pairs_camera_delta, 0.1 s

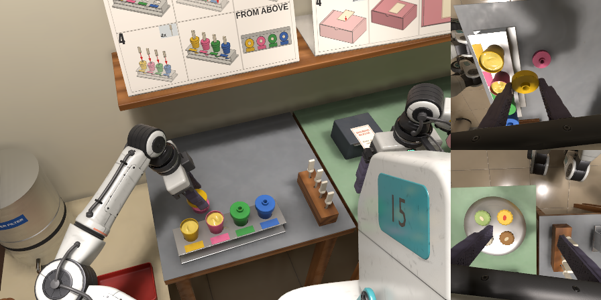R 390 82 919, 4 66 75, -100 10 -3, 128. L -68 116 973, 35 52 78, -34 -70 63, 51. Base. Camera 932, -5 -66 -75

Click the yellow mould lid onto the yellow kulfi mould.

R: position x=+0 y=+0 z=+0 rotation rx=+0.0 ry=+0.0 rz=+0.0 | L: position x=-13 y=+31 z=-34 rotation rx=-0.9 ry=+1.0 rz=+4.2 grip=-10 | base forward=+0 left=+0 turn_left=+0.0
